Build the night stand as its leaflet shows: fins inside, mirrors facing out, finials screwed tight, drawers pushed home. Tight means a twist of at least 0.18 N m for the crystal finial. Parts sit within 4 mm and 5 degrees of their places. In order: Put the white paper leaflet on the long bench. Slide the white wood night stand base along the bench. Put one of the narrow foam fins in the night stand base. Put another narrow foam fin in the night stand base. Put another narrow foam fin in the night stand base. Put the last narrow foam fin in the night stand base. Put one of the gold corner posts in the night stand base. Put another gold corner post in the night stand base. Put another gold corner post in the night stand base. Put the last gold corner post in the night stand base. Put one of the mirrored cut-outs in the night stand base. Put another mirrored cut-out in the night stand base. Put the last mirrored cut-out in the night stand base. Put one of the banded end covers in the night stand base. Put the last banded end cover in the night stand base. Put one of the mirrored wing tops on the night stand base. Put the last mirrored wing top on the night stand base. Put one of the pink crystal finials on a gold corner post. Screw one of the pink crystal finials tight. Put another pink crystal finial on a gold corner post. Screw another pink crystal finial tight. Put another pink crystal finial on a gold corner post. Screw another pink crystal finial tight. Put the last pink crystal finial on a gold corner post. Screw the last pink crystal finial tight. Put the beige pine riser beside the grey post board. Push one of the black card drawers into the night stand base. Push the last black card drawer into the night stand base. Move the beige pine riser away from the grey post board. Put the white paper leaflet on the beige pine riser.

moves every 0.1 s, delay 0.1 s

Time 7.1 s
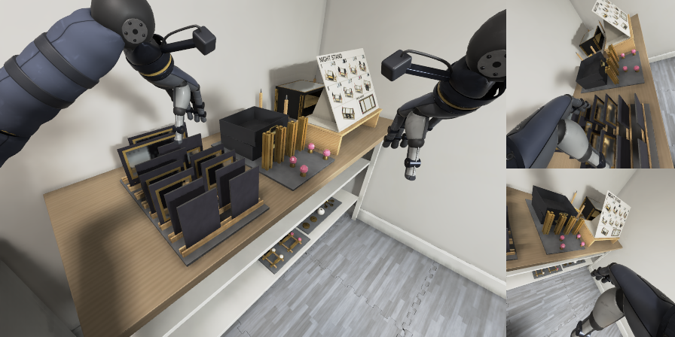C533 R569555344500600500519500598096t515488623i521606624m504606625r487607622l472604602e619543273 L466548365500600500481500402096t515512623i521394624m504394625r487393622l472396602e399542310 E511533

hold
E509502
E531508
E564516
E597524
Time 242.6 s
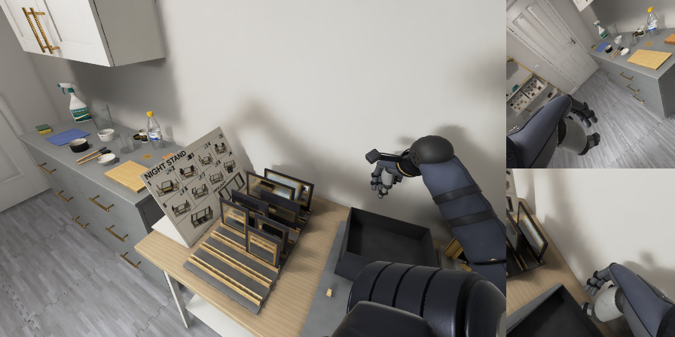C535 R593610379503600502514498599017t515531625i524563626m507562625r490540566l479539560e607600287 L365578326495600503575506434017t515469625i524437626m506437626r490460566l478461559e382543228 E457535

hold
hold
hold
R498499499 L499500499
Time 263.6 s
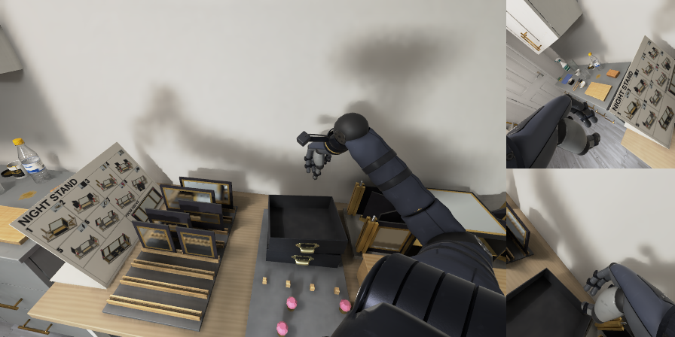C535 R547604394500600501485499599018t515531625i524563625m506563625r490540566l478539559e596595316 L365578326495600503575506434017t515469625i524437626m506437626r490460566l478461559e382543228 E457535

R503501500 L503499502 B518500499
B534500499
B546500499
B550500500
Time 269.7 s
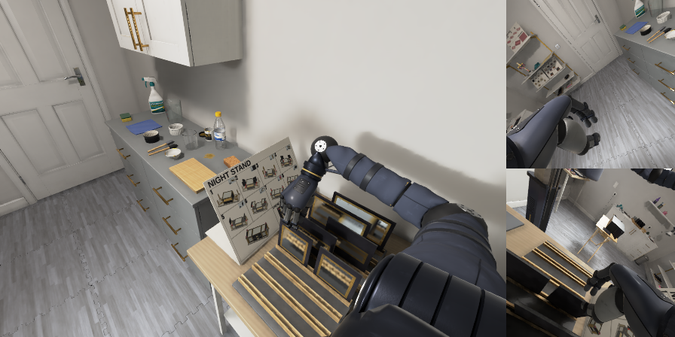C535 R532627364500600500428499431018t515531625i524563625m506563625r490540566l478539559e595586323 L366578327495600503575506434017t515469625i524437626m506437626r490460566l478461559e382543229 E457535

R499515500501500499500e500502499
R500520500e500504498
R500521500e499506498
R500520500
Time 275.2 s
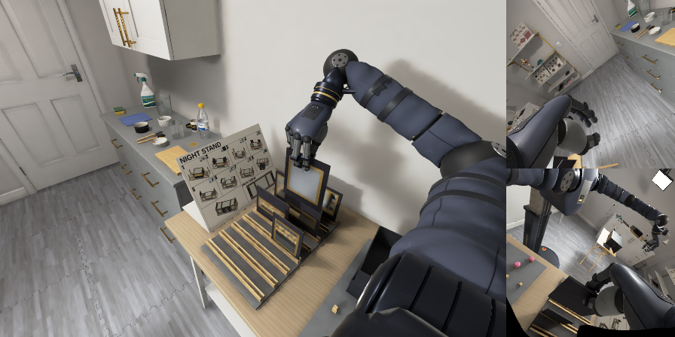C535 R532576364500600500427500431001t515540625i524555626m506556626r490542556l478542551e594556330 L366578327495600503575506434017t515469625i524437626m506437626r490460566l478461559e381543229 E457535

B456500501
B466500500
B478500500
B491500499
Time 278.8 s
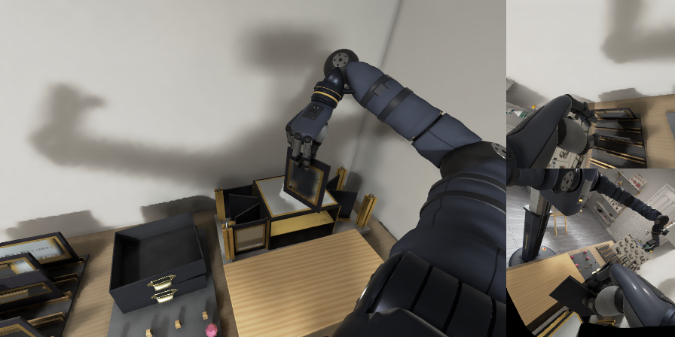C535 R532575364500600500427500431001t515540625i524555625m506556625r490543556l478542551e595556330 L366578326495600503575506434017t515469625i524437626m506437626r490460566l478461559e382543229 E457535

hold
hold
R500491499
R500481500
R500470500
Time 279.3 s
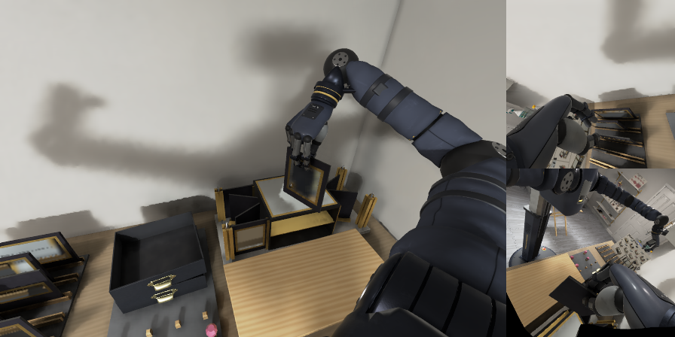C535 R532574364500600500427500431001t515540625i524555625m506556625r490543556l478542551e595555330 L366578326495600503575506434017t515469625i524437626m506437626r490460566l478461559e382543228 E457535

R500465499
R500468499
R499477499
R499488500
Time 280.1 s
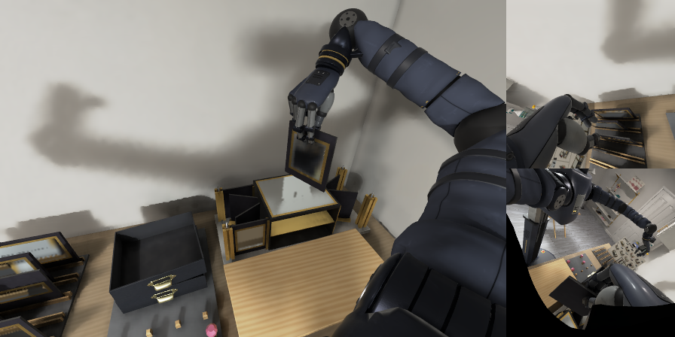C535 R532558364500600500427500431001t515540625i524555625m506556625r490543556l478542551e593540329 L366578326495600503575506434017t515469625i524437626m506437626r490460566l478461559e382543228 E457535

R500504499e500505500 L500504499e500505500
R500512500e500513500 L500512500e500513500
R500521500e500520500 L500521500e500520500
R500526500e501525500 L500526501e500523500
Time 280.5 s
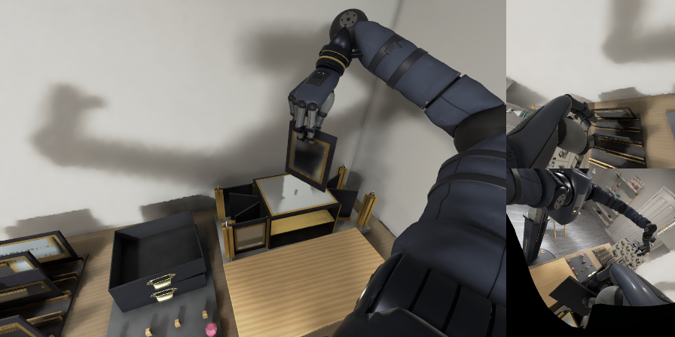C535 R532558364500600500427500431001t515540625i524555625m506556625r490543556l478542551e593541330 L366578326495600503575506434017t515469625i524437626m506437626r490460566l478461559e382543229 E457535

R499527500e501527501 L500527500e499525499
R500521500e500522501 L500522499e499521499
R500518500e500518500 L500518499e500518500
R500518499e500518500 L500518500e500518500
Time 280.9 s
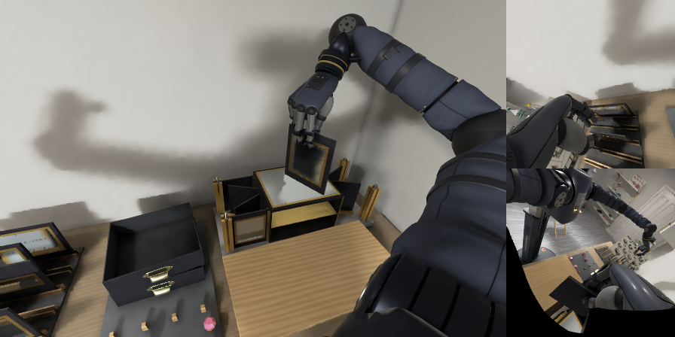C535 R532560364500600500427500431001t515540625i524555625m506556625r490543556l478542551e593543329 L366580326495600503575506434017t515469625i524437626m506437626r490460566l478461559e381545228 E457535

R500516499e500517500 L500516500e500517500
R500510500e499511499 L500511500e501514500
hold
hold
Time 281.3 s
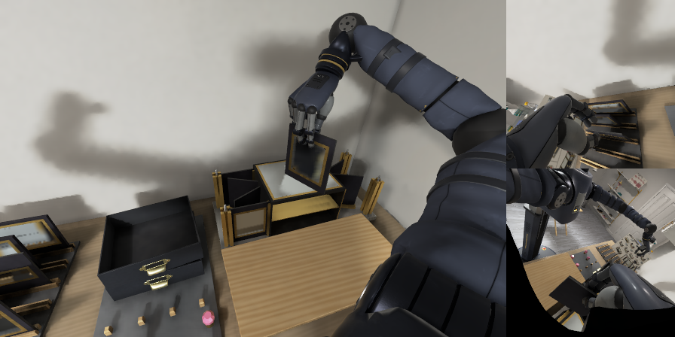C535 R532559364500600500427500431001t515540625i524555625m506556625r490543556l478542551e593541329 L366579326495600503575506434017t515469625i524437626m506437626r490460566l478461559e382544228 E457535

hold
hold
hold
R497497502500504500500
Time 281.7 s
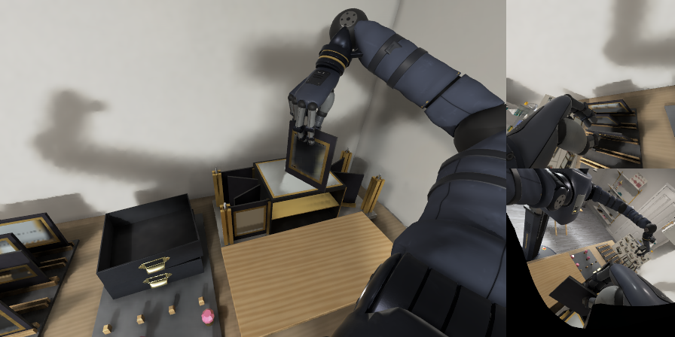C535 R532558364500600500427500431001t515540625i524555625m506556625r490543556l478542551e593541329 L366578326495600503575506434017t515469625i524437626m506437626r490460566l478461559e382543229 E457535

R493492503501510501500
R489488503503518502500
R486488503504526502500
R486490505504532502500
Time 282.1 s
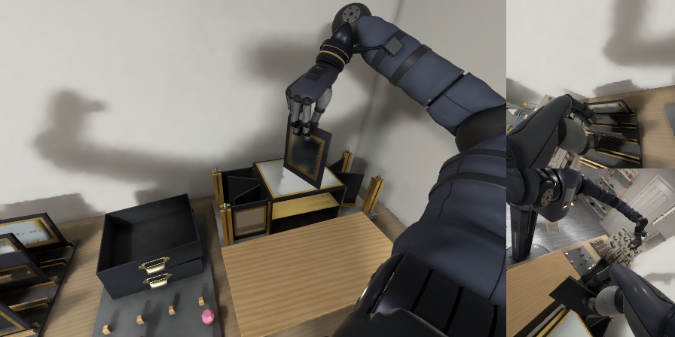C535 R528554365499600503415501447001t515540625i524555625m506556625r490543556l478542551e594542329 L366578326495600503575506434017t515469625i524437626m506437626r490460566l478461559e382543228 E457535

R489493509505535502500
R495496516505536502500
R501498524505536501500
R509500534506536500500
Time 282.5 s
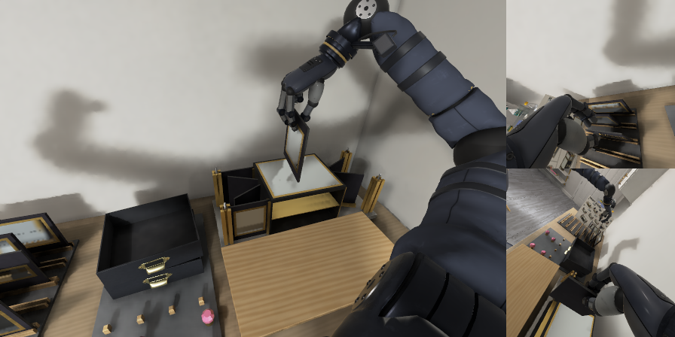C535 R525552371500600510400500496001t515540625i524555625m506556625r490543556l478542551e596551329 L366578326495600503575506434017t515469625i524437626m506437626r490460566l478461559e382543229 E457535

R516502542506536499500
R522505547505534498500
R527506551505531498500
R530507552504529497500
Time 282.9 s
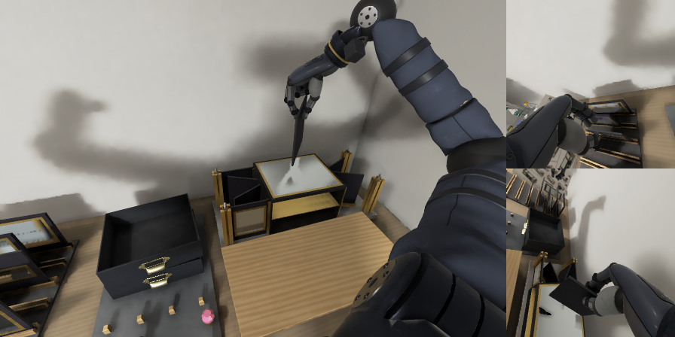C535 R532553390508599515411500546001t515540625i524555625m506556625r490543556l478542551e596552329 L366578326495600503575506434017t515469625i524437626m506437626r490460566l478461559e382543228 E457535

R532509551503527497500
R533509549503525497500
R535511548503524496500e494480501
R536514547503524496500
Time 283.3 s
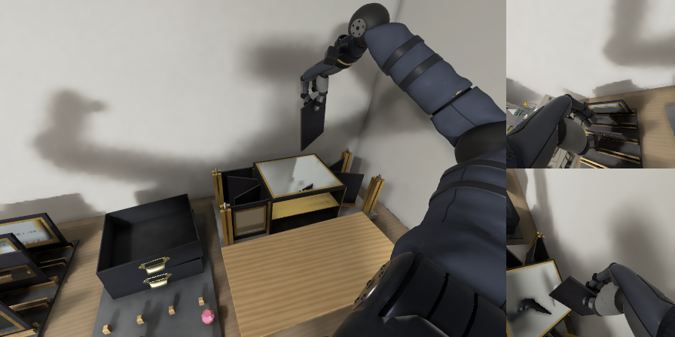C535 R546557411517598514435500576001t515540625i524555625m506556625r490543556l478542551e594543329 L366578326495600503575506434017t515469625i524437626m506437626r490460566l478461559e382543228 E457535

R537518545503524496500
R537522538503522496500
R533528530502520497500t500510497m500495498
R522534518501514498500
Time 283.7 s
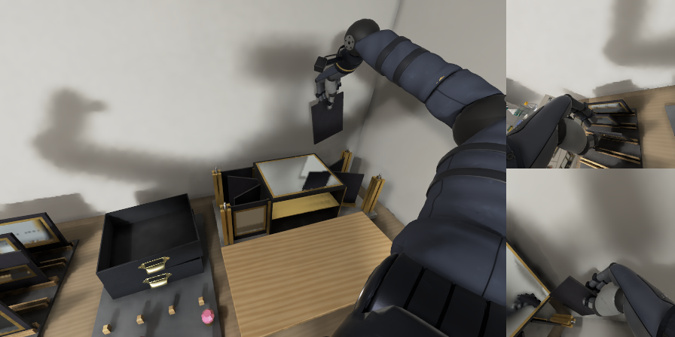C535 R562565428526596510464500593001t515540625i524555625m506556625r490543556l478542551e590536331 L366578326495600503575506434017t515469625i524437626m506437626r490460566l478461559e382543228 E457535

R511538508501507498500
R504533502
R501524500
R500512500
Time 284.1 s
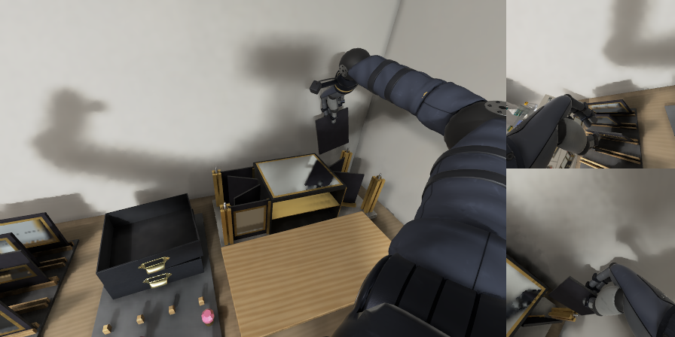C535 R566578432528596508474500597000t515540625i524555625m506556625r490543556l478542551e590541332 L366578326495600503575506434017t515469625i524437626m506437626r490460566l478461559e382543228 E457535

R500504499
hold
hold
R499499499500501499500
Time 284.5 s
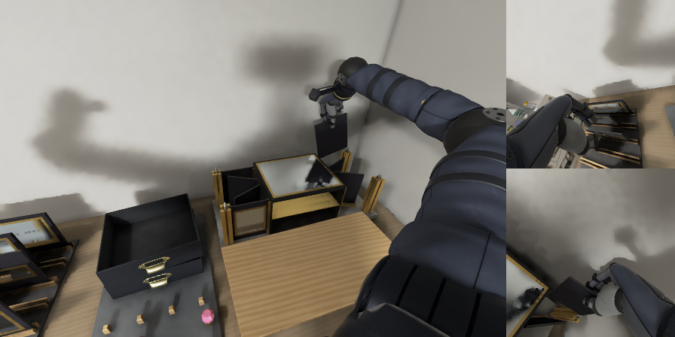C535 R567581432528596508474500596000t515540625i524555625m506556625r490543556l478542551e591543332 L366578326495600503575506434017t515469625i524437626m506437626r490460566l478461559e382543228 E457535

R497499498501502498500
R495499498
R495500498
hold
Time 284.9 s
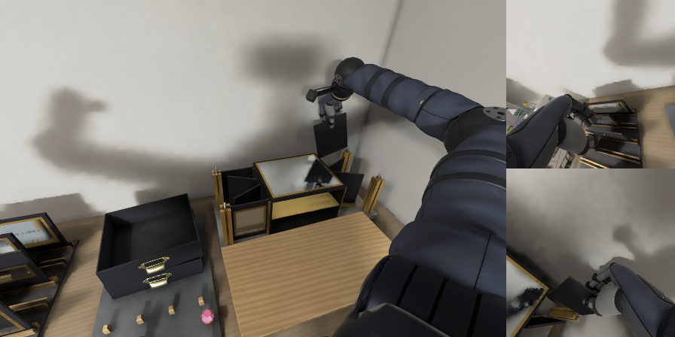C535 R565581431530595508475499597000t515540625i524555625m506556625r490543556l478542551e591542332 L366578326495600503575506434017t515469625i524437626m506437626r490460566l478461559e382543228 E457535

hold
R500500500
hold
R500499500499500501500
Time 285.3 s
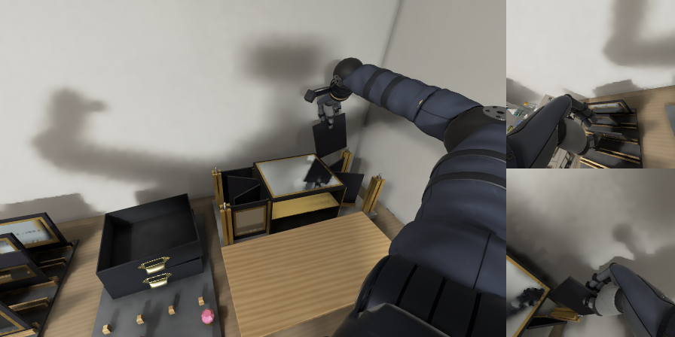C535 R565581431530595508475499597000t515540625i524555625m506556625r490543556l478542551e591542332 L366578326495600503575506434017t515469625i524437626m506437626r490460566l478461559e382543228 E457535

R504500501499500504500t501511496
R509501502498500508500
R513503503497500511500
R514503504497500512500
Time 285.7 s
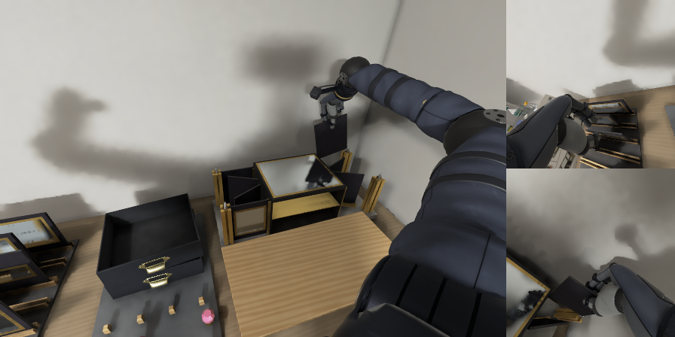C535 R568582432520598505475500597000t515540625i524556625m506556625r490543556l478542551e591544332 L366578326495600503575506434017t515469625i524437626m506437626r490460566l478461559e382543228 E457535

R513504503497500511500
R510504503498500509500
R507505502498500507500
R506506501499500505500
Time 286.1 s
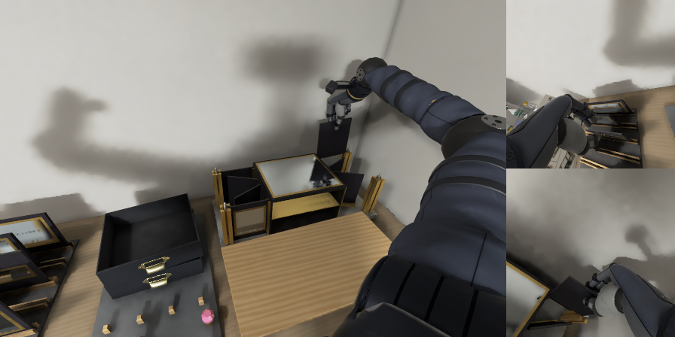C535 R572584433506600502475500597000t515540625i524555625m506556625r490543556l478542551e591546332 L366578326495600503575506434017t515469625i524437626m506437626r490460566l478461559e382543228 E457535

R505506501499500503500
R504506501499500503500
R502503501
hold
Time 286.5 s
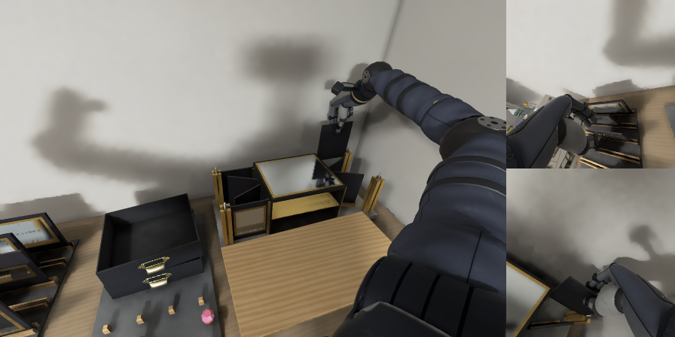C535 R573586433502600500475500597000t515540625i524555625m506556625r490543556l478542551e591546332 L366578326495600503575506434017t515469625i524437626m506437626r490460566l478461559e382543228 E457535

hold
hold
R500500499
R500501499t502510497m500494497
R500506500
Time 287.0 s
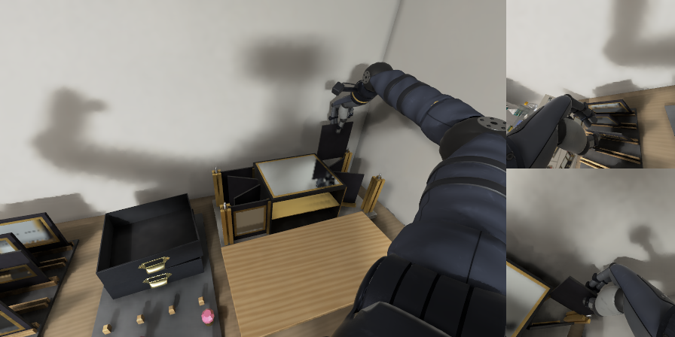C535 R573586433502600500475500597000t515540625i524555625m506556625r490543556l478542551e591547332 L366578326495600503575506434017t515469625i524437626m506437626r490460566l478461559e382543228 E457535

R500512500500500501500
R500518499
R500522499
R500527500
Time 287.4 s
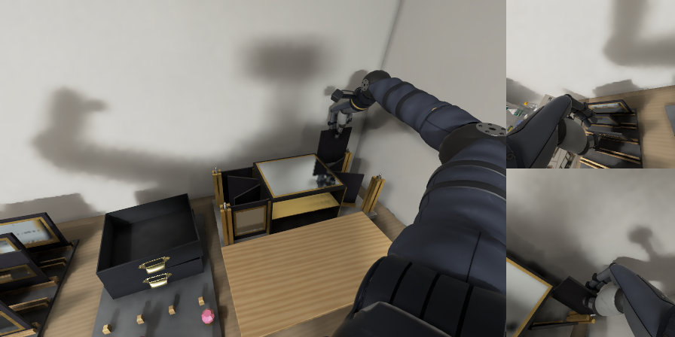C535 R573593433501600500475500597000t515540625i524555625m507555625r490543556l478542551e592550332 L366578326495600503575506434017t515469625i524437626m506437626r490460566l478461559e382543228 E457535

R500533500
R500536500
R500535500
R500530500
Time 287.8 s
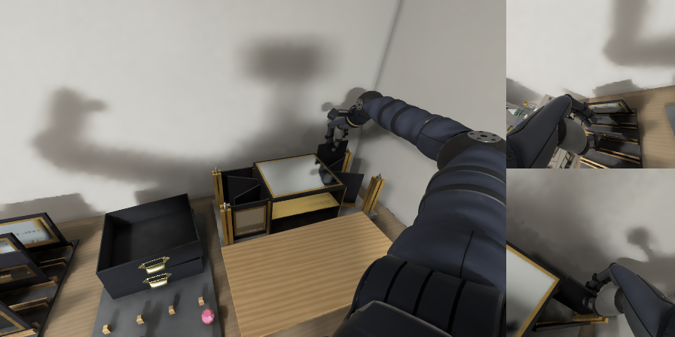C535 R573608433501600500475500597000t515540625i524555625m507555625r490543556l478542551e592553332 L366578326495600503575506434017t515469625i524437626m506437626r490460566l478461559e382543228 E457535

R500525499
R500519499
R500514500
R500508500
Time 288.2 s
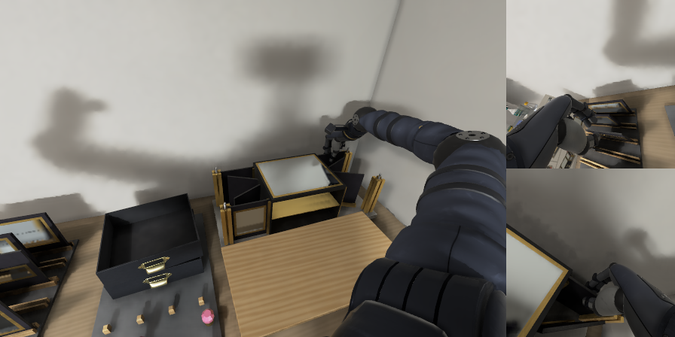C535 R573617433501600500475500597000t515540625i524555625m507556625r490543556l478542551e592553333 L366578326495600503575506434017t515469625i524437626m506437626r490460566l478461559e382543228 E457535

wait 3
Rt501508497i499497499m499496498
Rt500503499i500499499m500499499
Rt500499500i500501500m500501500
Rt500498500i500502500m500502500
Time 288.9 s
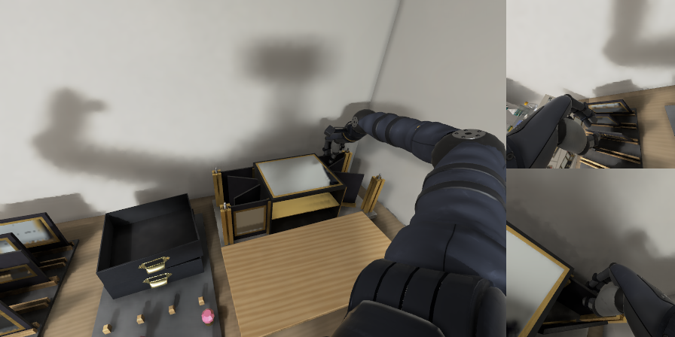C535 R573618433501600501475500597002t515539625i524556625m507556625r490543556l478542551e591553333 L366578326495600503575506434017t515469625i524437626m506437626r490460566l478461559e382543229 E457535

Rt500497500i500503500m500503500
Rt500496500i500504500m500504500
Rt500492500i500506500m500506500r500500503l500498503
Ri500504500m500504500r500499504l500499503
